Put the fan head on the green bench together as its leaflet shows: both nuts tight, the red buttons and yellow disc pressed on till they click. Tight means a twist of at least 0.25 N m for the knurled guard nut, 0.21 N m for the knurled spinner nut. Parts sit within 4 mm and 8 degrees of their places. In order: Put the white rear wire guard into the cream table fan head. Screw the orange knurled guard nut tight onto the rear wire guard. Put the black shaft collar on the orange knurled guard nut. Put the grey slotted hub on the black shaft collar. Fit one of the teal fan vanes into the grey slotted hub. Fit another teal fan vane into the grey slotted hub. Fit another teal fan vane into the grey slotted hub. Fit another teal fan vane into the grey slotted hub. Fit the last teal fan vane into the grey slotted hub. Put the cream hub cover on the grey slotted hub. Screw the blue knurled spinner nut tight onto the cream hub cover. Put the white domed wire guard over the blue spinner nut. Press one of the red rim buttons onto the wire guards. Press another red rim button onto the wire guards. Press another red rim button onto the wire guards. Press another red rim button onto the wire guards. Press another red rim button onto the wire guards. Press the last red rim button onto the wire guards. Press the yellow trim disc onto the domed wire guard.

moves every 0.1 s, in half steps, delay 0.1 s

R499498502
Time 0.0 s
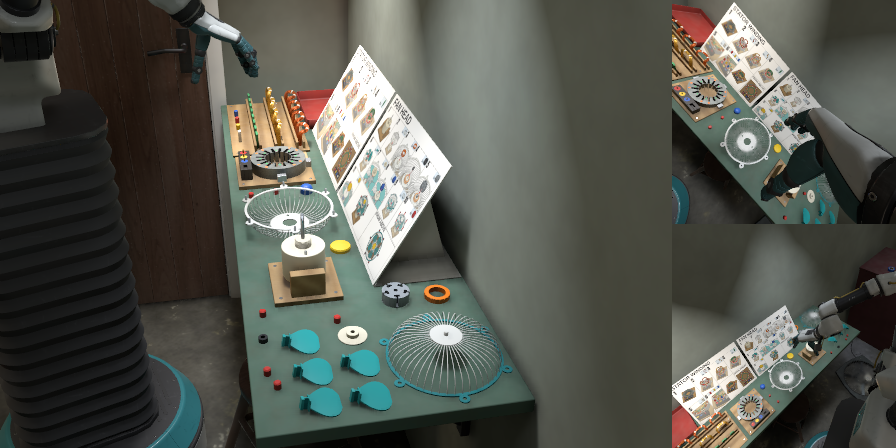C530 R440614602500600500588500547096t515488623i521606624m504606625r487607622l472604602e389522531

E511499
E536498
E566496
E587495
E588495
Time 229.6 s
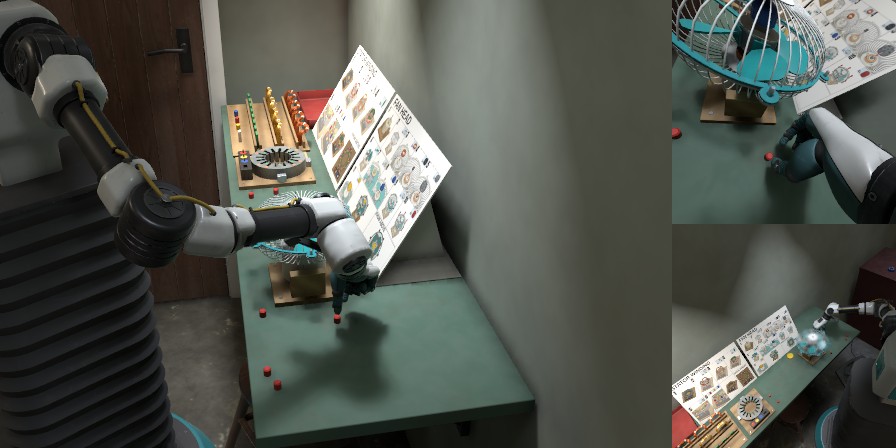C530 R500702521486599505534500594012t515527624i515566626m507543574r490540566l478539559e432624463

hold
hold
R494508499
R492520499498502499500
R492522499
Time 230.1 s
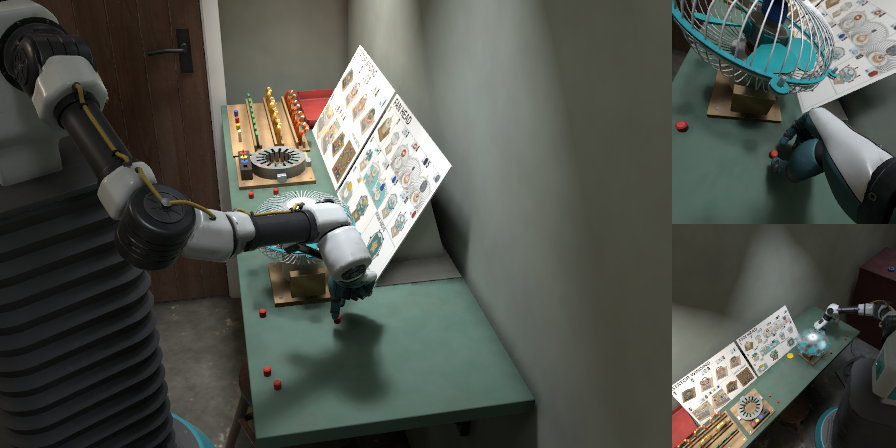C530 R499704520485599505531500595012t515528624i515566626m507543574r490540566l478539559e432626464

R494516499
R496508500
hold
hold
hold
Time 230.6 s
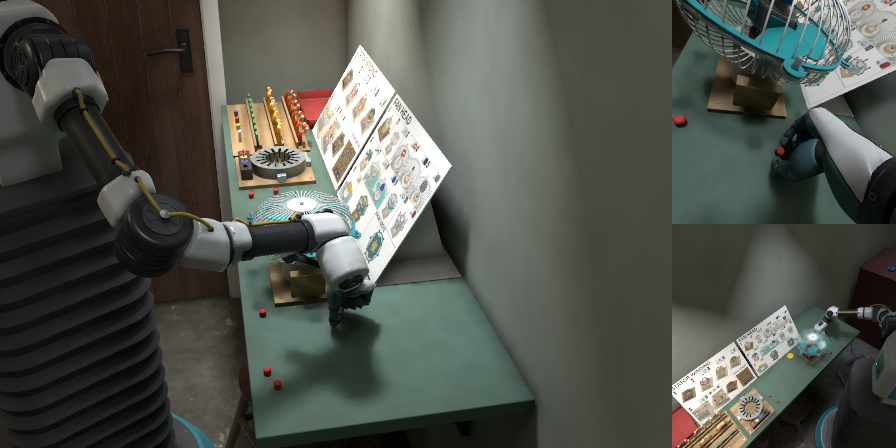C530 R499708520485599504532500595012t515528624i515566626m507543574r490540566l478539559e430630466

hold
R496494498
R497494497501500498500
R497494497
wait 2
R496498498t500505500i500495500
R496500498
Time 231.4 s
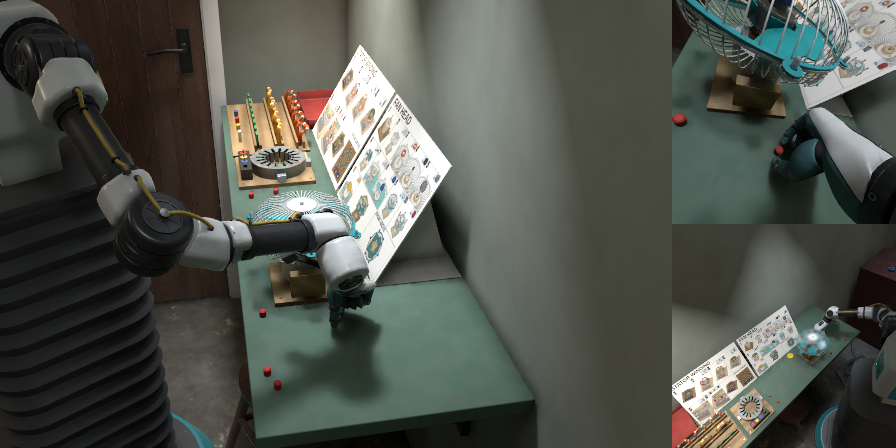C530 R499708520486599505532500595012t515528624i515566626m507543574r490540566l478539559e430629466

R496500500t500505500i500494500
Rt500505500i501494500
Rt500505500i501494500
R496496498t499502500
Rt500504498i500495498
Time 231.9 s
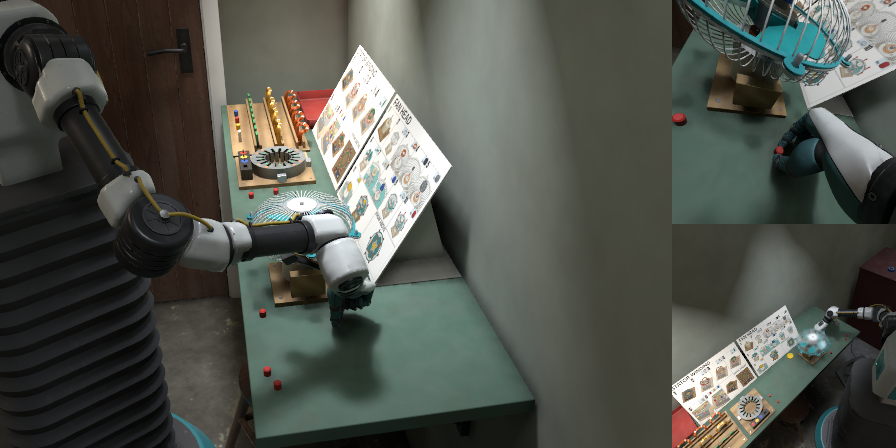C530 R499708520486599505532500595003t515534625i516559626m507543574r490540566l478539559e430630466

R496496498t501508497i501491497m500500497r500500498l501500498
R496492498t502512495i502489495r500500497
R496484498t501512496m500500497l501501497
R496474500t501512496i502489496m500500497r500500497
R496468500t501512497m500500497r500500497l501500498
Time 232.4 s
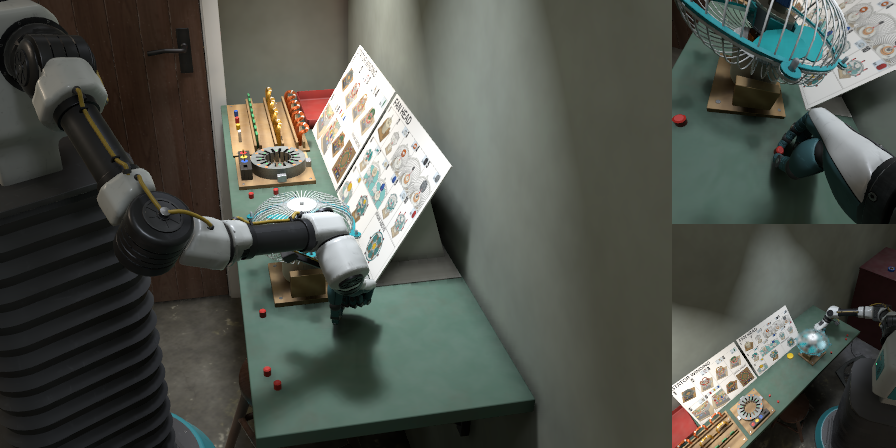C530 R499707520486599505532500595001t516535624i516558625m507544571r490540563l479540557e431629466

R496476498m500500497l500500498
Rm500500497r500500497l500500498
hold
R496496500i501488496m500500497r500501497l500501498
R497492501
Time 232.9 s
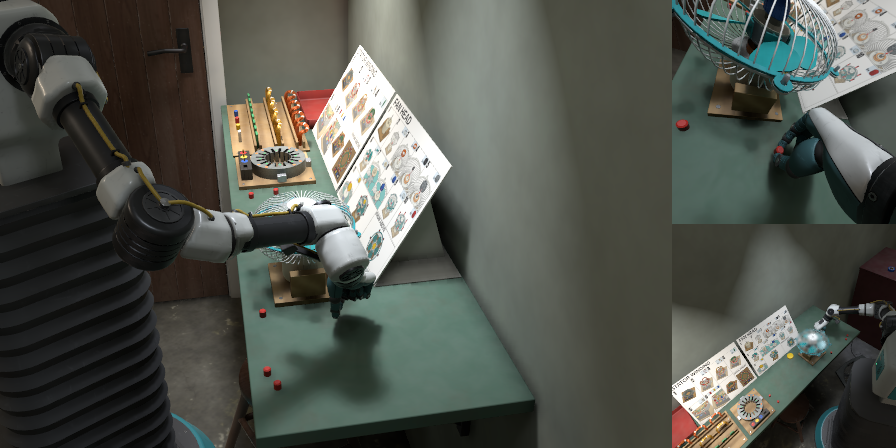C530 R499704520486599505532500595001t516535624i516558625m507544567r490540559l479540554e432625463

R506468511500502500500i502488496m500500497l500501498
R519442521500504500500m500501498r499501498l500501498
R529424530500504500500
R533412534500504500500
R533404534m500500499r500502499
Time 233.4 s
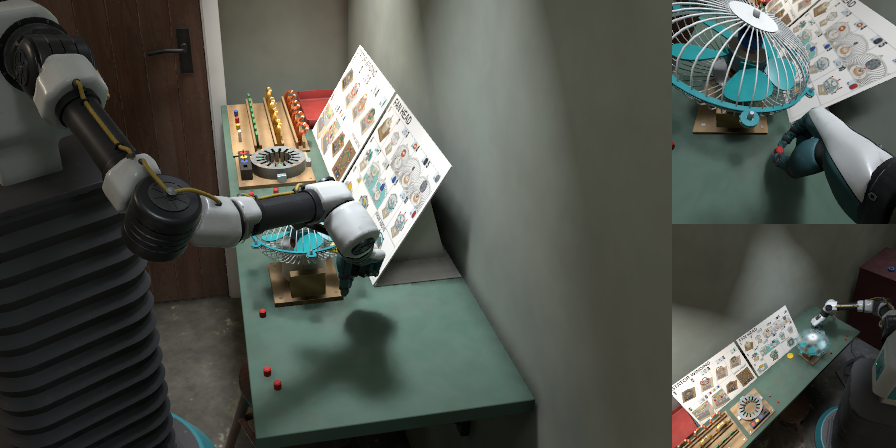C530 R504691525486599505534500594002t515535624i516558626m507545564r490542556l478542551e435621464

R528404536
R518410545
R505420554500498500500
R491452557
R483484549
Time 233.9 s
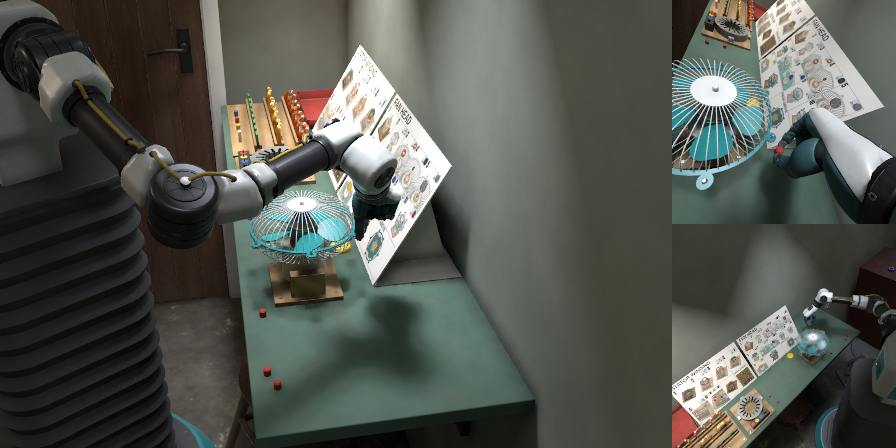C530 R511669538486599505534500594002t515535624i516558626m507545563r490543556l478542551e441619469

R483498530501502498500
hold
hold
hold
hold
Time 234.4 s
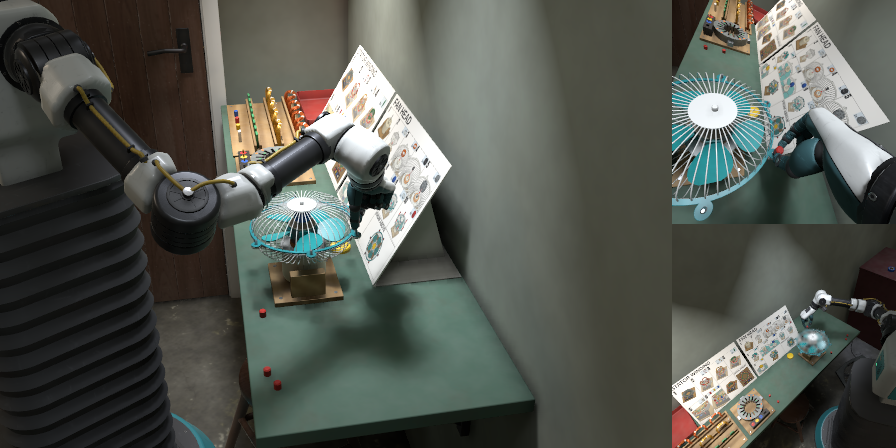C530 R509669543486599505535500594002t515535624i516558626m507545563r490543556l478542551e441624472

hold
hold
R494498498500500500500
hold
R494498498
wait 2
R494498499
R493502501500500500500
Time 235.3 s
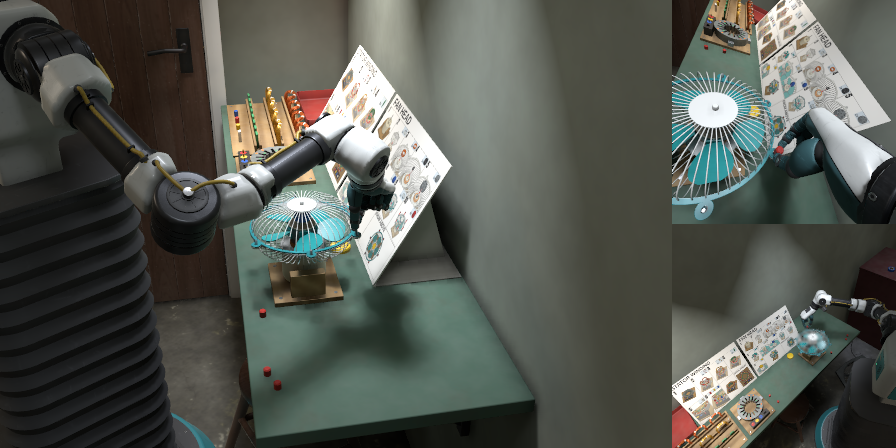C530 R508669543486599505534500594002t515535624i516558626m507545563r490543556l478542551e441624472

R493506501
R494506498t502511496
R494506498
R496506498
R496504498
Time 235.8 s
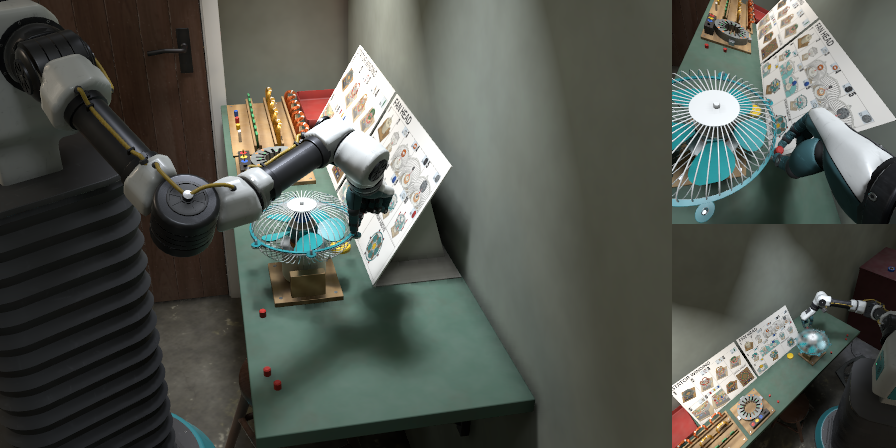C530 R508671544486599505534500594001t516535624i516558626m507545563r490543556l478542551e441626473

R494496499
R494496498
hold
hold
hold
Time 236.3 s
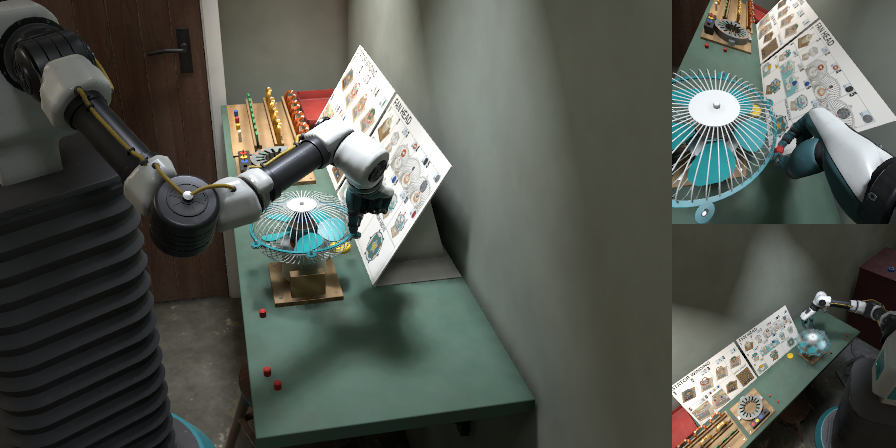C530 R508671544486599506534500594001t517535624i516558625m507545563r490543556l478542551e441626473

hold
R496492498
R497488497
hold
hold
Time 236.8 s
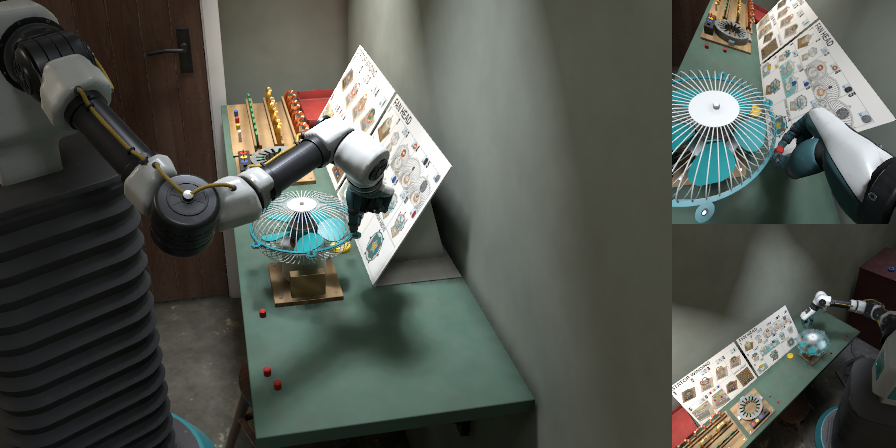C530 R508670544485599505534500594001t517535624i516558625m507545563r490543556l478542551e441625473

R494496499
hold
R496496498
R499498497507500499500
R501500498512500498500
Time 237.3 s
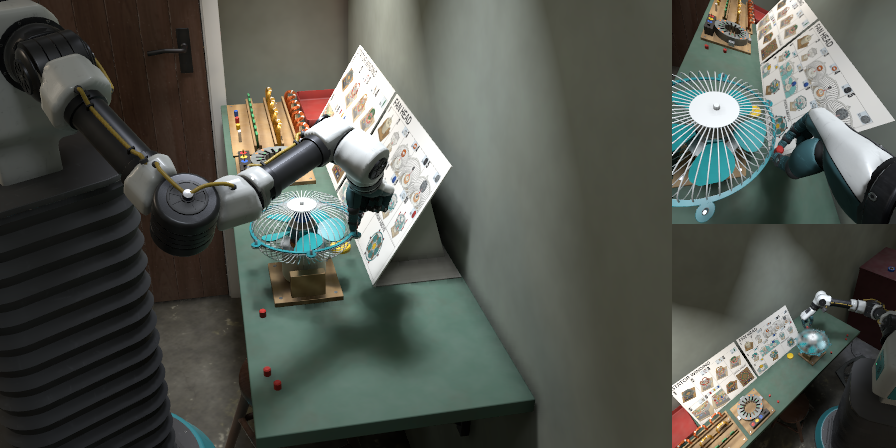C530 R508670544486599505534500594001t517535624i516558625m507545563r490543556l478542551e441625473

R502504496509500499500
R498504499
R496504500
R494504499
R494502498
